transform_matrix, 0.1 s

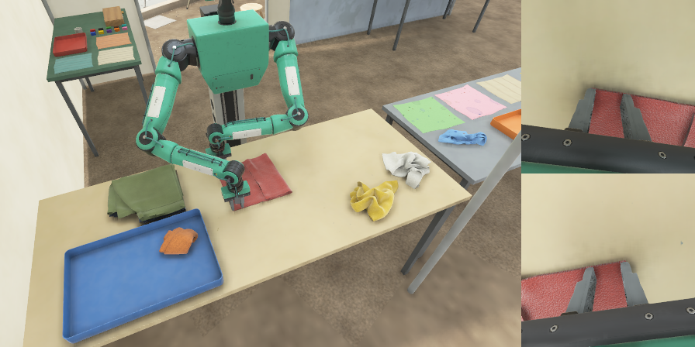R 612 -175 797, 0 0 -100, -1 -100 0, 32. L 353 -177 796, -1 0 -100, 0 100 0, 32. Base. Camera 1454 -362 1870, -66 23 -72, 35 94 -2
right matrix: 1.000 -0.007 -0.003 0.612 -0.007 -1.000 -0.003 -0.175 -0.003 0.003 -1.000 0.797; gripper: 0.032
left matrix: -1.000 0.005 -0.011 0.353 0.004 1.000 0.005 -0.177 0.011 0.005 -1.000 0.796; gripper: 0.032
base: 0.000 0.000 0.000

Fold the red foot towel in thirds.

right matrix: 1.000 -0.008 -0.001 0.611 -0.008 -1.000 -0.003 -0.175 -0.001 0.003 -1.000 0.792
left matrix: -1.000 0.005 -0.010 0.353 0.005 1.000 0.003 -0.177 0.010 0.003 -1.000 0.792
